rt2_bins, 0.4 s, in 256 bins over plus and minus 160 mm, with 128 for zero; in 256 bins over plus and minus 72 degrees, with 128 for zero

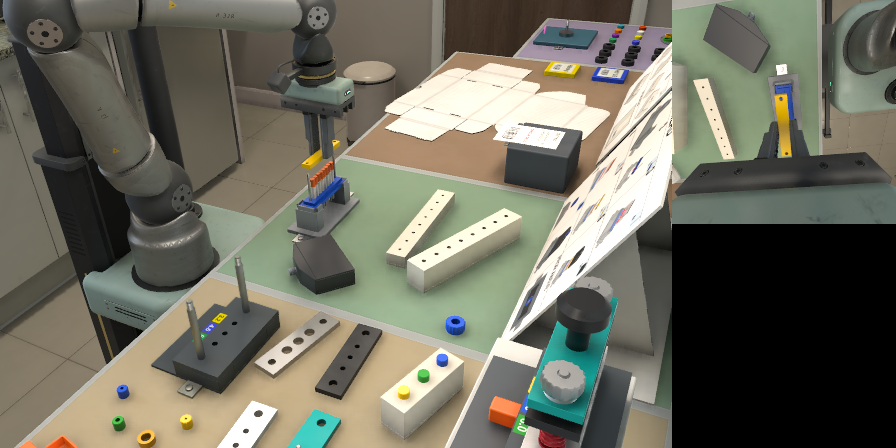R 314 108 136, 0 0 -100, -100 5 0, 15. Camera 824 -751 623, -42 73 -54, 88 46 -6

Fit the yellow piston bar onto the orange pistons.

0 125 131 121 128 128 131 244
